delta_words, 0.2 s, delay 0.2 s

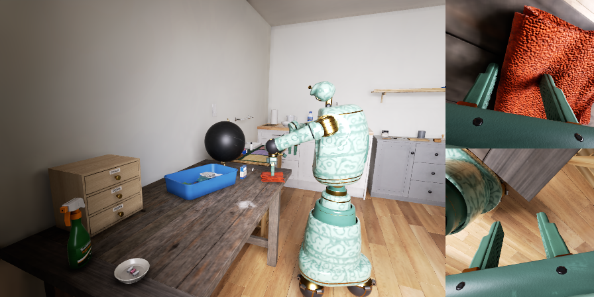R 539 402 1852, 1 100 0, -49 0 87, 44. L 359 519 1696, -2 99 -14, -17 -14 -97, 54. Base. Camera 539, 0 19 98, 100 0 0

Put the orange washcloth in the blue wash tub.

R right 0 L down 4 near 1 tipaway 0 close 4 B500500500
